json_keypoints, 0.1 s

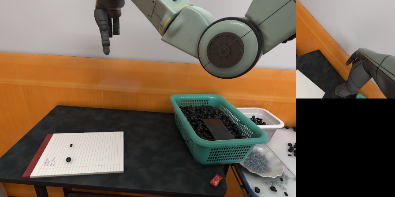R 492 524 357, 3 -1 -100, 96 28 2, 58, tips 20 2 149, 20 106 150, 8 53 90, -13 48 80. Camera -137 355 470, 90 3 -43, 5 -100 5
{"arm": {"points": [488.8, 524.9, 477.1, 454.6, 512.9, 356.3, 529.1, 534.7, 357.9], "thumb": [19.8, 2.4, 148.8], "index": [19.8, 105.6, 149.9], "middle": [7.8, 52.6, 89.6], "ring": [-13.2, 48.2, 79.9]}}

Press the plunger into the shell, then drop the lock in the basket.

{"arm": {"points": [475.7, 538.3, 468.8, 451.7, 524.1, 347.8, 509.0, 551.3, 349.9], "thumb": [19.8, 12.4, 146.3], "index": [20.3, 94.9, 139.2], "middle": [7.7, 52.4, 90.3], "ring": [-13.1, 48.2, 80.6]}}
